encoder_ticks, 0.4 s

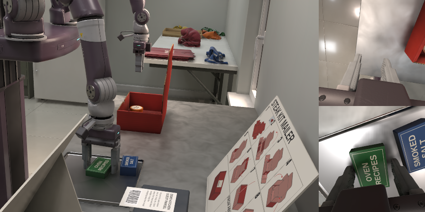R joints 38 55 32 76 0 16 -121, 379 -440 20, 1 0 -100, 99 -14 1, 71. L joints 8 15 48 98 -1 18 -7, 376 236 152, 0 1 -100, 0 -100 -1, 40. Torso joints 806. Base. Camera 611 -1359 526, -8 94 -32, 99 11 6
2484,2675,2413,2911,2050,2236,674,71,2143,2224,2595,3166,2034,2254,1964,40,806,0,0,2048

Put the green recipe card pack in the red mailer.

2484,2677,2411,2909,2048,2239,677,48,2143,2225,2594,3165,2034,2254,1965,40,806,0,0,2048
